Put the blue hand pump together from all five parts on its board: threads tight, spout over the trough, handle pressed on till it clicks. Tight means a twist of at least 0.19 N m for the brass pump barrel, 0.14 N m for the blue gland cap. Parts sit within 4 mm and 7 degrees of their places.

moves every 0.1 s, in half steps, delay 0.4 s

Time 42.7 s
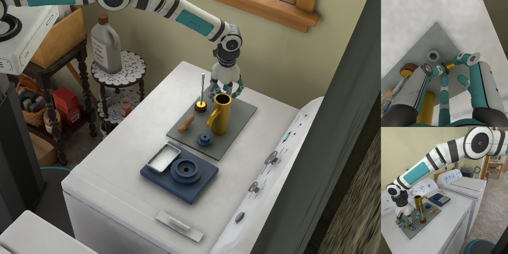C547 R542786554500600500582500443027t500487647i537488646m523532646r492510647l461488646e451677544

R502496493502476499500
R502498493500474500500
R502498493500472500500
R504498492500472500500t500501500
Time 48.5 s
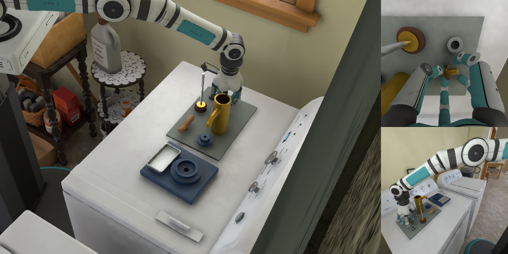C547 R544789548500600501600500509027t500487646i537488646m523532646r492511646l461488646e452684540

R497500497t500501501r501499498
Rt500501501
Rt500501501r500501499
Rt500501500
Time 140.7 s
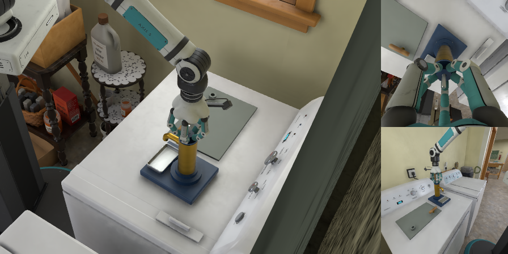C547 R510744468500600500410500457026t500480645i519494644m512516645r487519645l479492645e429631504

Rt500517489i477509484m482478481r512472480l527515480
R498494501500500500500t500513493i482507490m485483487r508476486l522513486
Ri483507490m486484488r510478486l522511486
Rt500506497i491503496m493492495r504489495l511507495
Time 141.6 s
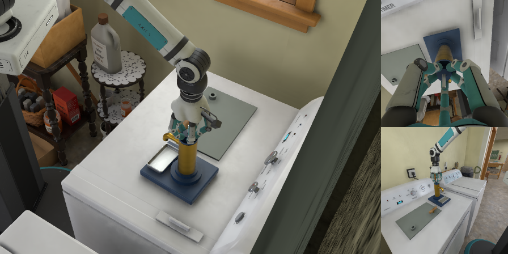C547 R510744468500600500402500518028t500479645i520494645m513517646r487520646l478492646e429631504

R496498501500458500500t500497500i502499500m501502500r498502500l498500500
R496498501500424500500l498501500
R498498501500404500500r500500499l498501499
R497498499499398498500r500499500l499500500
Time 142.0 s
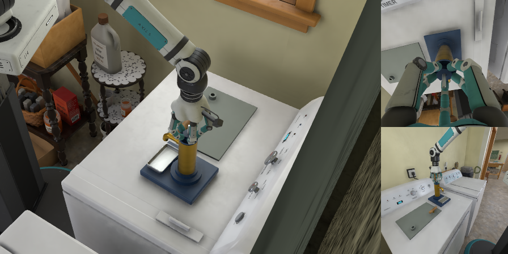C547 R510744468500600500400500510031t500477645i521493645m514519646r486521646l477491646e429631504

R497498499499398498500t500501500i499500499
R496498501500398500500
R496498501500396500500t500499500i502499500m501501500r499501500l499500500
R498498501500396500500t500497501i504499501m502502501r499501501
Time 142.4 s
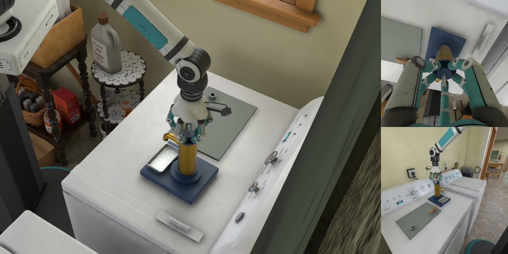C547 R510744468500600500415500447035t500474645i523493645m515520646r485522645l475492646e429630504

R497498499500398500500
R497500499500398500500i502499501r499501501
R497498499500396500500i501499501m501501500l499500501
R498498501500396500500t500499501i501499501m501501500
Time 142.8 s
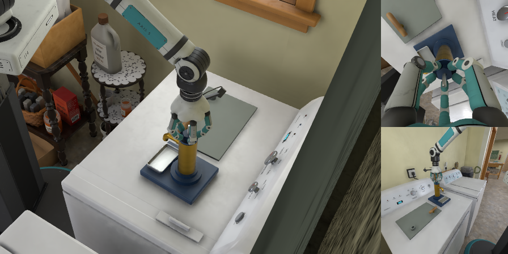C547 R510744468500600500467500406036t500474645i524492645m515521646r485522645l474491646e429630504

R498498501500398500500
R496498501500398500500
R496498501500396500500
R497498499500396500500
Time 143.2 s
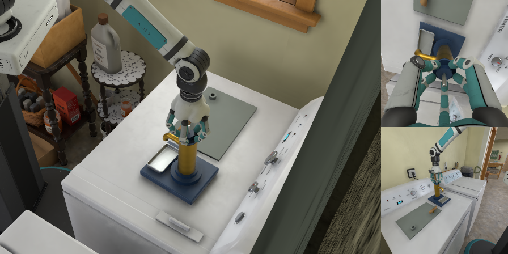C547 R510744468500600500542500409039t500472646i527491646m516522646r484523646l473491646e429630504

R497498499500398500500
R498498501500398500500
R498498501500396500500
R498498501500396500500
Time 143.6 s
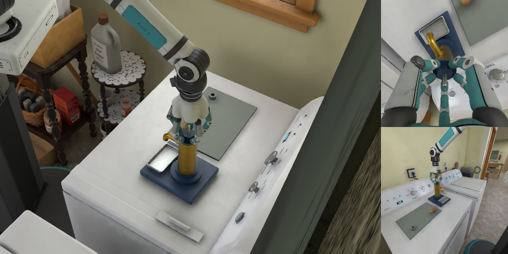C547 R510744468500600500597500474041t500471647i527491646m517523646r484523646l473491647e429630504

R497498499500398500500
R497498499500398500500
R498498501500396500500
R498498501500396500500
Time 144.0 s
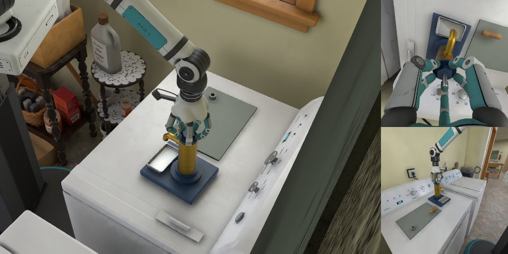C547 R510744468500600500587500549041t500471647i527491646m517523646r484523646l473491647e429630504

R498498501499398498500
R498498501499398498500
R496496501500396500500
R496498501500396500500
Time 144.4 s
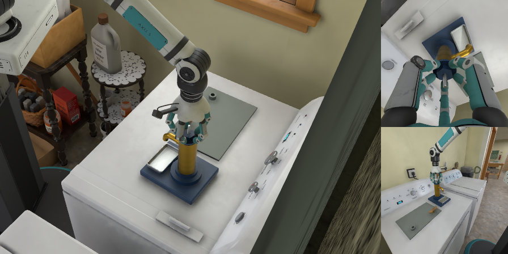C547 R510744468499600500528500596041t500471647i527491646m517523646r484523646l473491647e429631504

R497498499500398500500
R497498499500410500500
R498498501500448500500
R498498501
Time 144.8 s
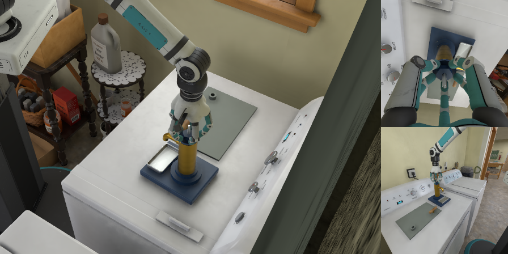C547 R510744468500600500462500592041t500471647i527491646m517523646r484523646l473491647e429630504

hold
hold
Rt500503500i498501500m499498500r501498500l503501500
R497498499499504498500t500506500i496502500m497496500r503496500l505502500
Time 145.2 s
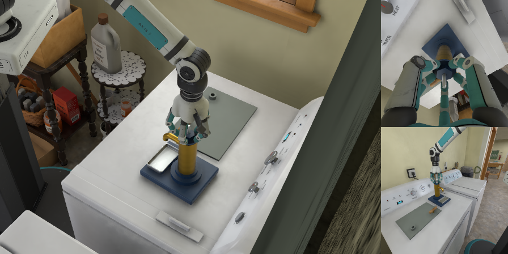C547 R510744468500600500421500561041t500471647i527491646m517523646r484523646l473491647e429631504

R497498499499506498500i496502500l506502500
R496498501500508500500t500506500i495502500m497496500r503496500l506502500
R496498501500512500500i495501500m497496500r503496500l505501500
R498498501500524500500t500502499i499500500m499499500r501499500l502501499
R496500501500556500500t500512494i485505492m491488492r509487492l516505491
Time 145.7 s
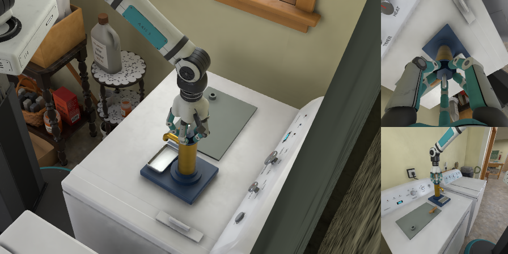C547 R510744467500600500422500563033t500476647i524492647m515520647r486520647l477493647e429630504

R496500501500586500500t500520488i474509483m484478483r515478483l527508482
R498498501500602500500t500521488i473509482m483478483r515477483l527508482
R497498499500604500500t500522487i472509481m483477482r516477482l528508481
R496496501500604500500t500523486i469509479m482475480r517475480l530509479
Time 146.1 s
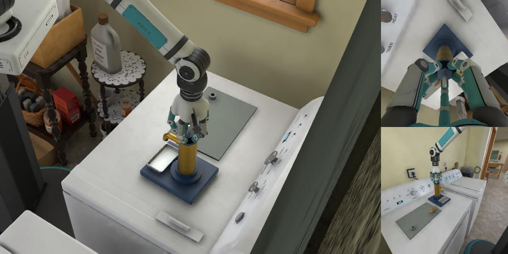C547 R510744468500600500439500579029t500478647i522493647m514518647r487518647l479494647e429630504

R498496501500604500500t500523485i469509478m482474479r518474479l531509478
R498496501500606500500
R498496501499606498500t500524485i468510477m482474478r518474478
R498496501499604498500m482473478l532509477
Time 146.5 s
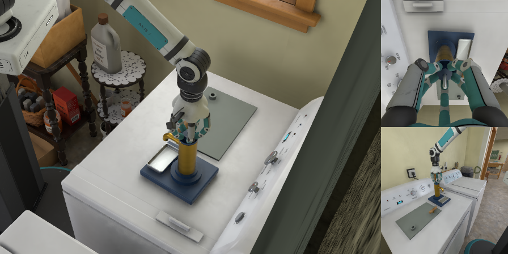C547 R510744468500600500501500600026t500479646i522494646m513518646r488517646l480494646e429630504

R498496501500604500500t500525484i467510476m481472477r519473477l532509476
R498496501500604500500
R498496501500604500500m482472477
R498496501499606498500
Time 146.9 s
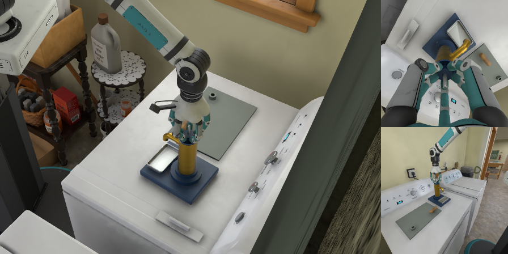C547 R510744468500600500572500570026t500479646i522494646m513518646r488517646l481494646e429630504

R497496499499606498500i467509476
R497496499500604500500
R497496499500604500500
R497496499500604500500
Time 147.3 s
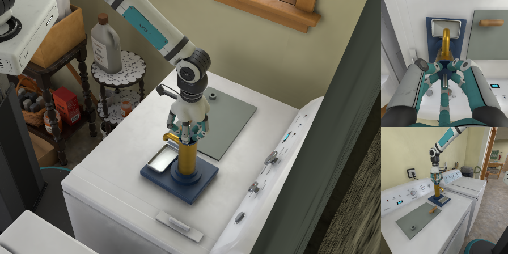C547 R510745468500600500599500489026t500479646i522494646m513517646r488517646l481494646e429630504

R497496499500604500500
R497496499500596500500
R497496499499558498500
hold
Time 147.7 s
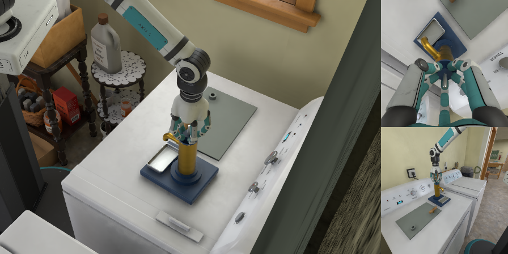C547 R510745468500600500570500428026t500479646i522494646m513517646r488517646l481494646e429631504

R497496499500502500500i466509475r518473477l532509477
hold
hold
R497496499498514501500
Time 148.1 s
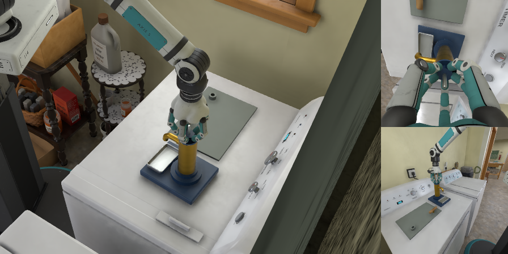C547 R510745468500600500522500402026t500479646i522494646m513517646r489517646l481494646e429630504

R497496499498528501500
R497496499500534500500
R497496499500532500500
R499496498500532500500l532507477
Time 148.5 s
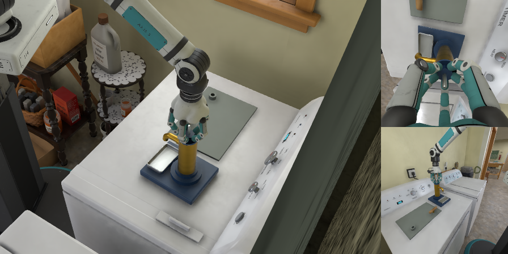C547 R510745468500600500521500402026t500479646i522493646m513517646r489517645l481494646e429630504

R499496498500530500500
R499496498500528500500
R499496498500526500500
R499496498498524501500i465510474m479473476r515472477l532506477
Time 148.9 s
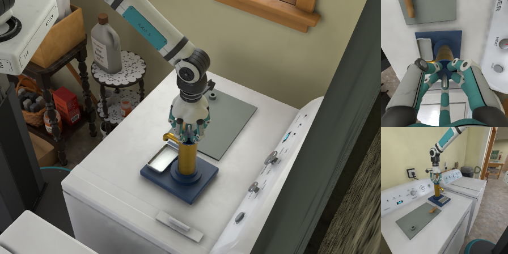C547 R510745468500600500497500400026t500479646i522493646m514517646r489517645l481495646e429631504

R499496498497522499500
R499496498499520498500
R499496498500516500500t501526483r515471477l533504477
hold
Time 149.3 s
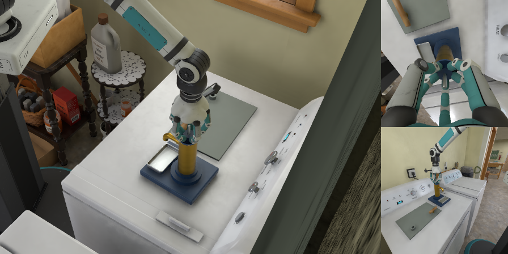C547 R510745468500600501477501403026t500479646i522493646m515516646r490517645l481495646e429631504

Rt501527483i465513473m476475476r513470477l534502477
hold
Rt501528482i465514472m476475475r513469476l535501476
Rt501522488i472511481m481480483r510475484l528501483
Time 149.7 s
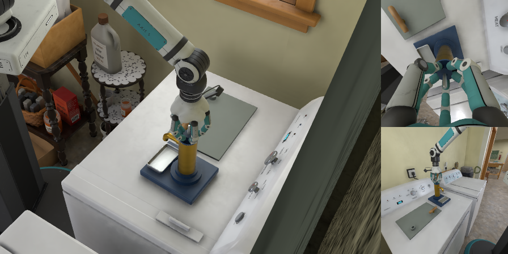C547 R510745468500600500466500406026t500478646i521491646m516515645r491518645l481496646e429631504

R497496499t500508497i489504495m493493496r504491496l510500496
R498498501500500500500t500499500i500500501m500500501r500501500l499500500
Ri501500500m500501500
R496500501500498500500t500500499m500500499r500500499
R496500501498496501500t500500499i500500499m500500499r500500499l500499499
R496496501t500498499i502499499m501502499r498501499l498499499
R496478501t500494500i506498500m503507500r494505500l492496500
